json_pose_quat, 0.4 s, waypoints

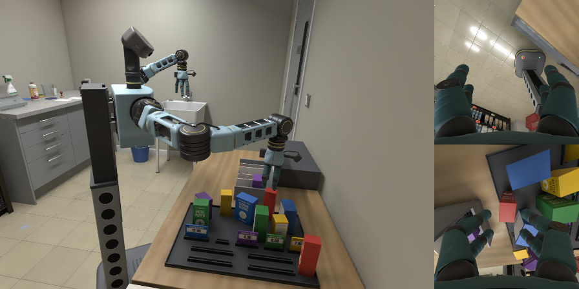R 455 -494 1009, -1 1 -100, -72 -70 -1, 45, tips 19 -31 131, 19 30 131, -19 30 131, -19 -31 131. L 382 359 1220, 0 0 -100, 0 -100 0, 112, tips 19 66 131, 19 -66 131, -19 -66 131, -19 66 131. Base. Camera -73 -1109 1431, 41 85 -34, 90 -42 4
{"right": {"position": [0.455, -0.494, 1.009], "rotation": [0.005, -0.921, 0.389, 0.005], "gripper": 0.045, "thumb": [0.019, -0.031, 0.131], "index": [0.019, 0.030, 0.131], "middle": [-0.019, 0.030, 0.131], "ring": [-0.019, -0.031, 0.131]}, "left": {"position": [0.382, 0.359, 1.220], "rotation": [0.000, -1.000, 0.000, 0.001], "gripper": 0.112, "thumb": [0.019, 0.066, 0.131], "index": [0.019, -0.066, 0.131], "middle": [-0.019, -0.066, 0.131], "ring": [-0.019, 0.066, 0.131]}, "base": [0.000, 0.000, 0.000]}

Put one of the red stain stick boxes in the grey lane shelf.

{"right": {"position": [0.459, -0.500, 0.980], "rotation": [-0.003, -0.912, 0.410, -0.001]}, "left": {"position": [0.381, 0.359, 1.221]}}
